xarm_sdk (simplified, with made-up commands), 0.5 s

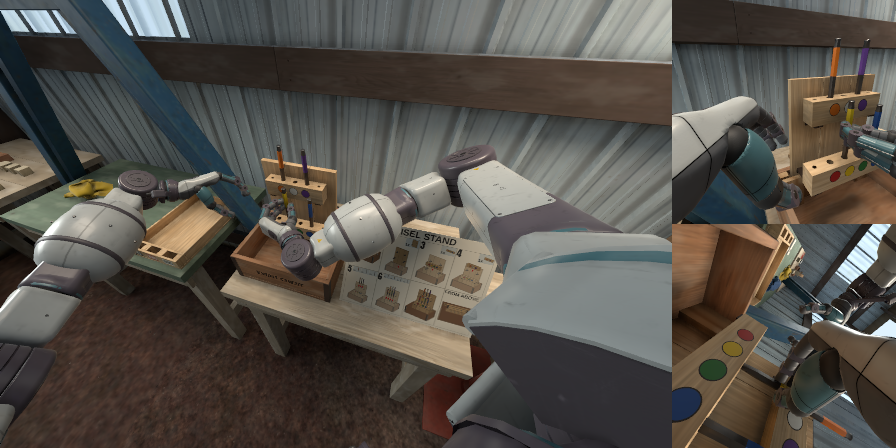R 695 -205 262, 77 -64 -1, 64 77 -2, 8, tips 22 43 153, 30 71 155, 6 71 155. L 810 -77 259, -30 -56 -77, -53 77 -36, 69, tips 21 -13 153, 30 -102 154, 6 -103 154. Base. Head -32 44. Camera 122 -44 734, 61 -38 -69, -53 -85 0
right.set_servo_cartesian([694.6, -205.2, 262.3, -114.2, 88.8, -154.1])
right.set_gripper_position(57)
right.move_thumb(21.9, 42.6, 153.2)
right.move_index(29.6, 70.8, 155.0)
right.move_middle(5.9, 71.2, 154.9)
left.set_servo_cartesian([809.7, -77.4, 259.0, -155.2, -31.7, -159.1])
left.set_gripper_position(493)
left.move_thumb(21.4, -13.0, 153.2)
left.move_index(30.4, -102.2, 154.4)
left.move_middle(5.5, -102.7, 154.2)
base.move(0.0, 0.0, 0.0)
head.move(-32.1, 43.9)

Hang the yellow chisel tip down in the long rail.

right.set_servo_cartesian([694.9, -205.5, 248.9, -119.4, 88.1, -159.3])
right.set_gripper_position(0)
right.move_thumb(21.4, 49.7, 151.2)
right.move_index(30.1, 65.1, 153.6)
right.move_middle(6.1, 68.2, 153.7)
left.set_servo_cartesian([809.5, -77.4, 258.8, -155.2, -31.6, -159.2])
left.set_gripper_position(494)
left.move_thumb(21.2, -12.7, 153.2)
left.move_index(30.3, -102.3, 154.4)
left.move_middle(5.6, -103.3, 154.3)
